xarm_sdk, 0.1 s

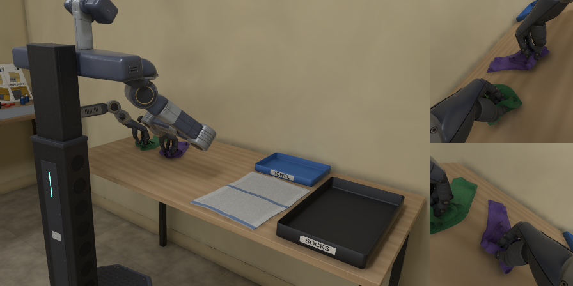R 444 -62 21, 8 9 -99, 98 -19 6, 3, tips 14 38 125, 22 54 127, 4 57 125, -13 49 122, -27 51 109. L 470 115 21, -2 -12 -99, -76 65 -6, 3, tips 14 -43 124, 21 -61 126, 4 -61 124, -13 -55 121, -27 -57 110. Base. Camera -1000 -1082 661, 84 44 -32, 47 -88 3
right.set_servo_cartesian([444.5, -61.7, 21.5, 176.5, -6.0, 79.2])
right.set_gripper_position(22)
right.move_thumb(14.1, 37.8, 125.2)
right.move_index(22.2, 54.2, 126.5)
right.move_middle(3.8, 56.6, 124.8)
right.move_ring(-12.8, 49.0, 122.1)
right.move_little(-27.3, 50.6, 109.1)
left.set_servo_cartesian([470.3, 114.6, 20.8, -176.5, -5.9, -130.8])
left.set_gripper_position(24)
left.move_thumb(14.3, -43.1, 124.3)
left.move_index(21.0, -60.9, 125.6)
left.move_middle(4.0, -60.6, 124.0)
left.move_ring(-12.7, -54.8, 121.4)
left.move_little(-27.2, -57.4, 109.7)
base.move(0.0, 0.0, 0.0)

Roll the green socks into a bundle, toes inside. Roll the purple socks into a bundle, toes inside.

right.set_servo_cartesian([450.7, -58.6, 30.8, 176.9, -5.6, 80.2])
right.set_gripper_position(0)
right.move_thumb(17.0, 59.2, 116.9)
right.move_index(20.4, 41.5, 121.8)
right.move_middle(4.1, 51.7, 123.1)
right.move_ring(-12.7, 48.4, 121.9)
right.move_little(-27.4, 50.3, 109.1)
left.set_servo_cartesian([477.1, 115.6, 29.1, -177.0, -5.9, -129.7])
left.set_gripper_position(0)
left.move_thumb(17.2, -60.0, 117.2)
left.move_index(20.3, -51.1, 122.5)
left.move_middle(4.1, -57.7, 123.2)
left.move_ring(-12.7, -54.0, 121.3)
left.move_little(-27.1, -57.4, 109.7)
base.move(0.1, 0.0, 0.0)
